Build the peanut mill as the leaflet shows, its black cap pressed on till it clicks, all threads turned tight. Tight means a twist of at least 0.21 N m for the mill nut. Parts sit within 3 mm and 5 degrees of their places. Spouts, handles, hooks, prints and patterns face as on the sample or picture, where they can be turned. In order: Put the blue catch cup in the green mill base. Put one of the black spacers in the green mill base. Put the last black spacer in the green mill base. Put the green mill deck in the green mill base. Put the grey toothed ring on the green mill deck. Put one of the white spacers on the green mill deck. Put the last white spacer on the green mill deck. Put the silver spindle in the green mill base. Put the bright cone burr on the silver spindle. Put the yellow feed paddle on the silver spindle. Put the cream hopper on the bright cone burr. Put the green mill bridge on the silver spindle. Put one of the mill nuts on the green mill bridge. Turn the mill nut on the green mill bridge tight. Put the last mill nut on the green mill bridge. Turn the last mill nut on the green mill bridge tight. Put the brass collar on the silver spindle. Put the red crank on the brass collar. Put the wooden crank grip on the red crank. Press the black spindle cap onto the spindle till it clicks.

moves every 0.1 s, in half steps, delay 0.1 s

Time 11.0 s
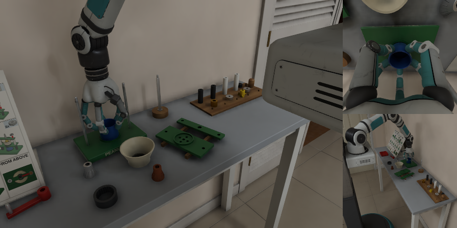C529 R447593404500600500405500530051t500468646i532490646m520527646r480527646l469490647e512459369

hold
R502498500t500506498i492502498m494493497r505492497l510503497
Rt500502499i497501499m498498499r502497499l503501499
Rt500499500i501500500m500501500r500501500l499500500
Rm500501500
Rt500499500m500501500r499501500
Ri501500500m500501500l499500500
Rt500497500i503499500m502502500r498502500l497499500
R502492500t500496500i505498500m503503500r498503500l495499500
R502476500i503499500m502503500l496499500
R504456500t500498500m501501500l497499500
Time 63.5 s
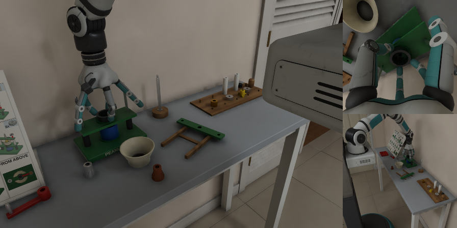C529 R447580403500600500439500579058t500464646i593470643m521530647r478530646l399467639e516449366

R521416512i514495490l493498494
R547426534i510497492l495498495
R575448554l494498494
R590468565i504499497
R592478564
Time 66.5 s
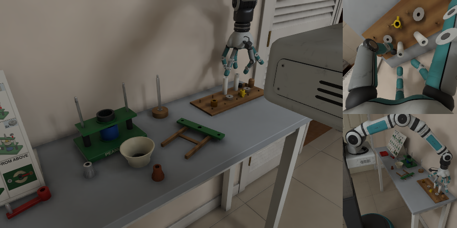C529 R564583489500600500439500579060t500462646i613463629m522531647r478531646l392465633e575456410

hold
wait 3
R500498496
hold
hold
hold
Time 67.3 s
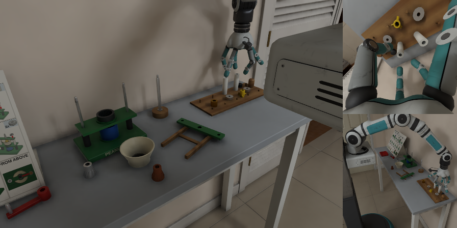C529 R564583489500600500439500579060t500462646i613463629m522531647r478531646l392465633e575456410

R498514498t500503500m498497500r502497500
R498528498t500505500m497496500r503496500
R498534496m497496500
R500526498t500504500m497496500r503496500
R500514498t500504500m497496500r503496500
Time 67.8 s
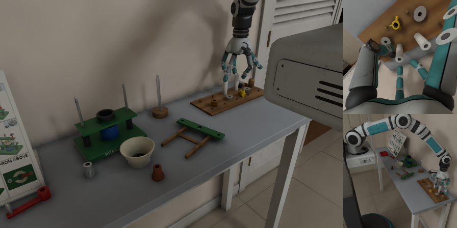C529 R563590488500600500439500579050t500467646i613463629m519527647r481527647l392465633e574460412

Rt500504500m497496500r503496500
Rt500504500m497496500r503496500
Rt500504500m497496500r503496500
R502498498t500504500m497496500r503496500
Rt500504500m497496500r503496500
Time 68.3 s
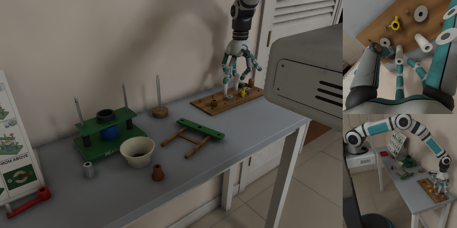C529 R563590489500600500439500579036t500474646i613463629m515521647r485521647l392465633e574461412

Rt500504500m497496500r503496500
Rt500504500m497496500r503496500
Rt500504500m497495500r503496500
Rt500504500m497495500r503496500
Rt500504500m497495500r503495500
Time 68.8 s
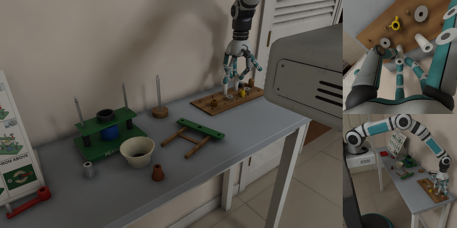C529 R563590489500600500439500579022t500480646i613463629m511515647r489515647l392465633e574460412

Rt500505500m496495499r503495499
Rt500505500m496495499r503495499
Rt500501499m498498499r502498499
Rt500505497i498501502m497496497r504496497l497499497
Rt500509494i495502505m495493495r506493495l501500500
Rt500511493i494502505m494492494r506492494l503501503
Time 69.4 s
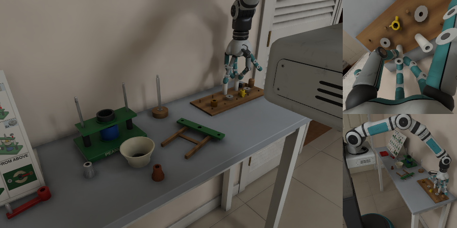C529 R563590489500600500439500579015t500482647i612464630m509511647r491512647l392465634e574461412

Rt500511494i494502505l504501503
Ri494502505r505492495l503501503
Ri494502505l503501502
R500494498i494502505l504501503
R500478498
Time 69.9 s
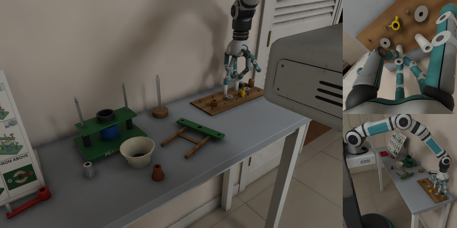C529 R563590489500600500439500579014t500483646i603467638m508511646r492512646l399467639e574460412

R498458496
R491430491
R478412480
R459408467
R444418457
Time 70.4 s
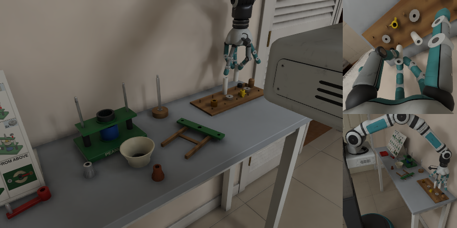C529 R560574486500600500439500579014t500483646i600468640m508511646r492512646l401468641e572446406

R433428450
R427434446
R423442442
R423448440m495493496r504491496
R420452439
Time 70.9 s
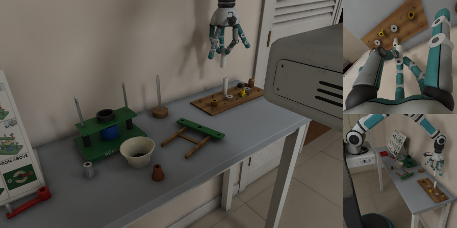C529 R541557473500600500439500579014t500483646i600468640m508511646r492512646l401468641e564432393

R418456437
R416460437
R416462437
R416466437
R416468437
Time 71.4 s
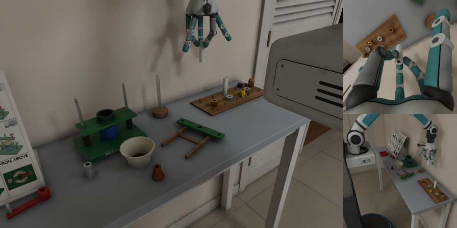C529 R518546456500600500439500579014t500483646i600468640m508511647r491511647l401468641e556424381

R416472437
R416472437
R416476435
R414478435
R414482435
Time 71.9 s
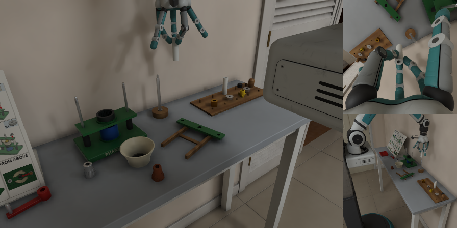C529 R495540439501600500439500579014t500483646i600468640m508511647r491511647l401468641e548421372

R414486435
R414490435r505491494
R414494435
R416506435
R423516440
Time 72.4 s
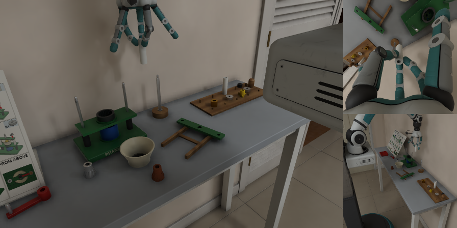C529 R471537422501600500439500579014t500483646i600468640m508511647r491511647l401468641e538424366

R446528458
R472536476
R493532491
R502522498
R504510500
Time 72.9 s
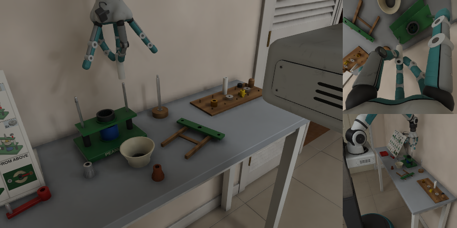C529 R460545414500600500439500579014t500483646i600468640m508511646r491511646l401468641e532429366

hold
hold
hold
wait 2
R506498501
hold
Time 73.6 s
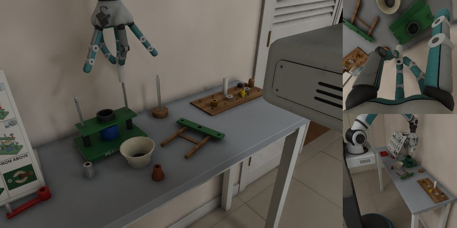C529 R460546414500600500439500579014t500483646i600468640m508511646r491511646l401468641e532429366

hold
Rm496492496
hold
hold
R504500500
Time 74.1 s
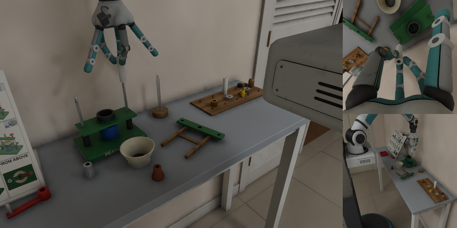C529 R461546415500600500439500579014t500483646i600468640m509510647r491511646l401468641e532429366

R502504500
R502506500
R502508500
R504510498
R504510498
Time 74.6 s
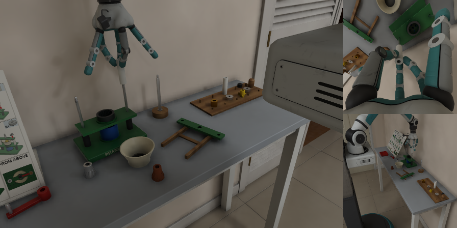C529 R460549415500600500439500579014t500483646i600468640m509510647r491511646l401468641e531430366

R504510500
R502510500
R502510500
R504508500
R504508500
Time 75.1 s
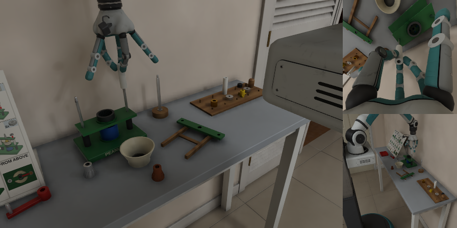C529 R460552415500600500439500579014t500483646i600468640m508510647r491511646l401468641e530431367

hold
R502498500
Rr503491495
R504498500
hold
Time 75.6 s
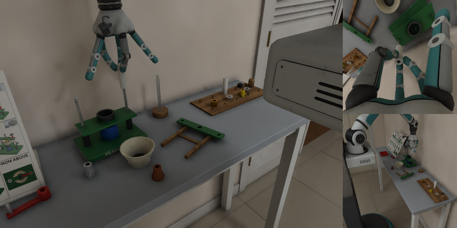C529 R460552415500600500439500579014t500483646i600468640m508510647r491511646l401468641e530431367

hold
hold
R504522498
R504550498
R502572498t500510495m496495496r503493496
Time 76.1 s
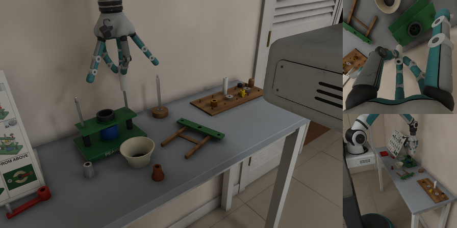C529 R461557414500600500439500579014t500483646i600468640m508510647r491511646l401468641e528434368

R502576500t500508496m497496497r503494497
R504564500
R504542500m497495497
R504518500t500509495m496494496r503492496
hold
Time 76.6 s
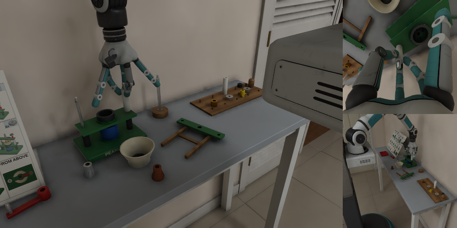C529 R460571415500600500439500579014t500483646i600468640m508511647r491511647l401468641e524441371

Rr504492496
Rt500510495
Rt500507497m497495498r503494497
Rt500502499m499498499r501498499
Rt500499500m500501500r499500500
Rr499501500
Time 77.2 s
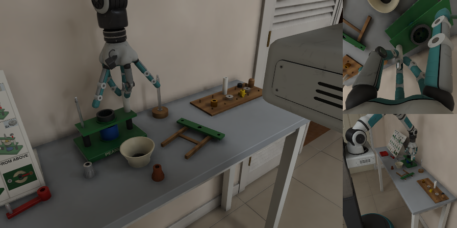C529 R460571415500600500439500579016t500482647i600468640m509511647r491512647l401468641e524441371

Rm500501499
Rt500499499m501501499r499501499
Rt500497500m502502500r498502500
R502496500t500493500i504499497m505507500r495506500l496499497
R502492500t500490500i506498495m507510500r494509500l494498496
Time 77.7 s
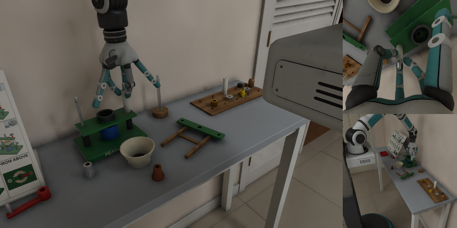C529 R461571415500600500439500579023t500478646i600468640m511514646r488515647l401467640e524441371

R502476500t500493500i506498495l489497491
R504456500t500497500i508497493r497505500l491497493
R510428505i508497493l493498494
R525414514t500501500l495498495
R553430536
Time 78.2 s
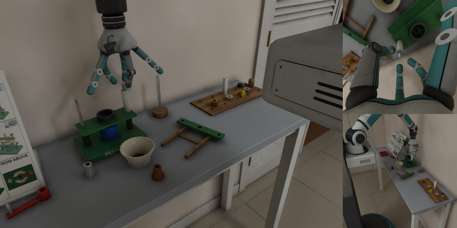C529 R462558416500600500439500579040t500471646i611464631m517523646r483522646l390464631e529433369

R579460555
R592486566i501500499
R596498568
R596504566
R596508566
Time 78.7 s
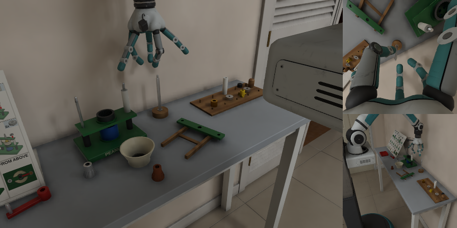C529 R485553433500600500439500579040t500472646i612464629m517523646r483522646l388463629e541427375

R594512566
R594516568
R594520566
R594522566
R594524564
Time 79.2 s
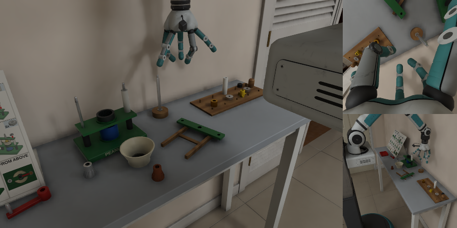C529 R510558450500600499439500579040t500472646i613464629m517523646r483522646l388463629e551429385

R592526564
R592530564
R592532564
R590536563
R588542561
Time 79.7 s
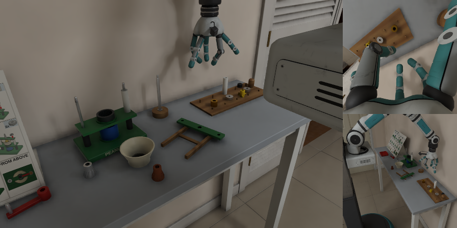C529 R534567468500600499439500579040t500472646i613464629m517523646r483522646l388463629e561437396

R583550559
R577556554
R553558536
R528552518
R508530505
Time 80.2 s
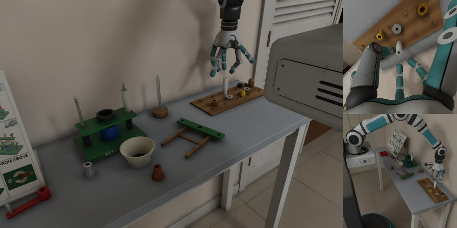C529 R550582480500600499439500579040t500472646i613464629m517523646r483522646l388463629e568450406

hold
hold
hold
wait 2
R500498498
R498498496
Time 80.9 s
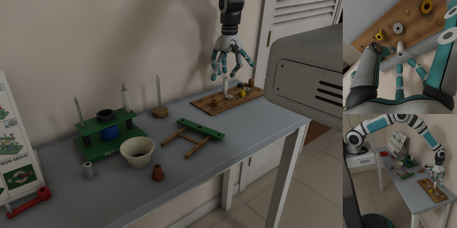C529 R550583480500600500439500579040t500472646i613464629m517523646r483522646l388463629e567451407

hold
hold
hold
R502514498t500503500m498498500r502498500
R500530498t500504500m497497500r503496500
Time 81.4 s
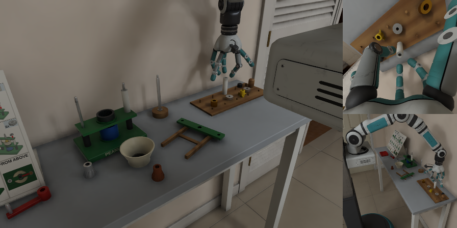C529 R550584480500600500439500579039t500473646i613464629m516522646r483522646l388463629e567451407

R500536498t500504500
R500526498t500504500m498496500r503496500
R502514498t500504500m498496500r503496500
Rt500504500m498496500r503496500
Rt500504500m497496500r503496500
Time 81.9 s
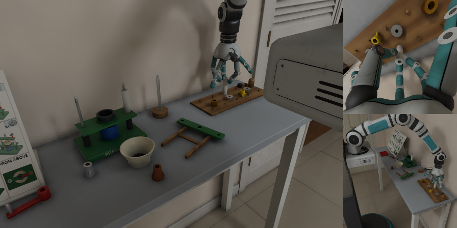C529 R550590480500600500439500579026t500479646i613464629m513517646r488516647l388463629e567456409

Rt500504500m497496500r503496500
Rt500504500m497496500r503496500
Rt500504500m497496500r504496500
Rt500499500m497496500r501499499
Rt500503498m498498498r502497498
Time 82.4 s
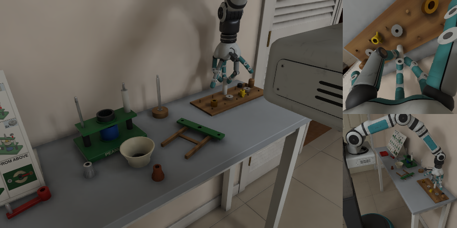C529 R550590480500600500439500579017t500483647i613464629m510513647r491512648l388463629e567456409

Rt500507496i496501503m497496496r504495496l503501503
Rt500512494i494502505m495494495r506492495l506502505
Ri494502505m495493495l506502505
Ri494502505l506502505
Ri494502505r505492495l506502505
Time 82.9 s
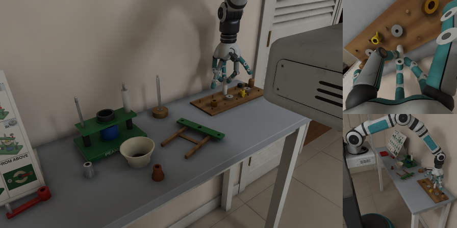C529 R550590480500600500439500579015t500484646i606466635m509513646r491512646l394465634e567456409

Ri494502504l506502504
R500496498i494502504l506502504
R500480498i493502504m496493496l506502504
R498458496i493502504l506502504
R481438484i493502504l507502504
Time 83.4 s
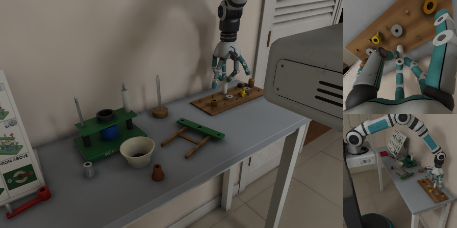C529 R550586480500600500439500579014t500484646i596469641m509512646r491511646l403468641e567453408

R461428467i495502503m496492496l507502504
R440430453i495502503l506502503
R429438444
R422446438
R420450439
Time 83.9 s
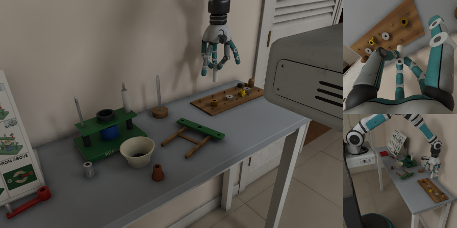C529 R534570468500600500439500579014t500484646i590471645m509512646r491511646l410470645e560438397

R420454437
R418458437
R418460437
R418460437
R418460435
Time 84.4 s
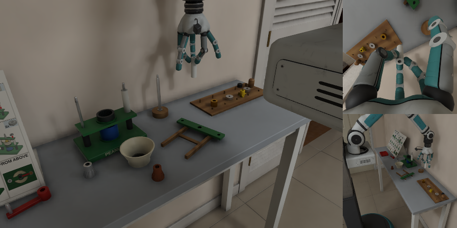C529 R511559451500600500439500579014t500484646i590471645m509512646r491511646l410470645e552429385

R418462435
R418466435
R418466435
R416468435
R416468435
